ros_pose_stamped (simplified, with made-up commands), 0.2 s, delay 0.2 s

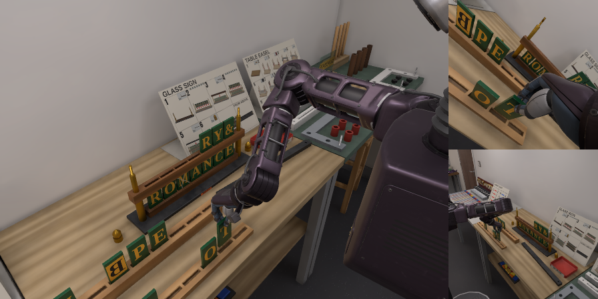R 424 -28 114, 0 0 -100, 100 -8 0, 3, tips 13 31 105, 20 47 105, 6 47 106, -8 35 47, -18 35 43. Base. Camera 85 403 729, 50 -65 -58, -80 -61 -1
pose: {position: {x: 0.4244, y: -0.0275, z: 0.1136}, orientation: {x: -0.735, y: -0.678, z: -0.001, w: 0.001}}
gripper: {position: 0.0035}
thumb: {thumb_x: 0.0127, thumb_y: 0.0308, thumb_z: 0.1048}
index: {index_x: 0.0205, index_y: 0.0468, index_z: 0.1054}
middle: {middle_x: 0.0060, middle_y: 0.0470, middle_z: 0.1059}
ring: {ring_x: -0.0081, ring_y: 0.0354, ring_z: 0.0475}
little: {little_x: -0.0182, little_y: 0.0345, little_z: 0.0432}
base: {forward: 0.0000, left: 0.0000, turn_left: 0.000}

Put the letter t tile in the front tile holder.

pose: {position: {x: 0.4198, y: -0.0252, z: 0.1110}, orientation: {x: -0.735, y: -0.678, z: 0.003, w: 0.001}}
gripper: {position: 0.0000}
thumb: {thumb_x: 0.0139, thumb_y: 0.0437, thumb_z: 0.1009}
index: {index_x: 0.0187, index_y: 0.0405, index_z: 0.1028}
middle: {middle_x: 0.0052, middle_y: 0.0403, middle_z: 0.1028}
ring: {ring_x: -0.0082, ring_y: 0.0346, ring_z: 0.0481}
little: {little_x: -0.0179, little_y: 0.0346, little_z: 0.0433}
base: {forward: 0.0002, left: 0.0000, turn_left: 0.000}
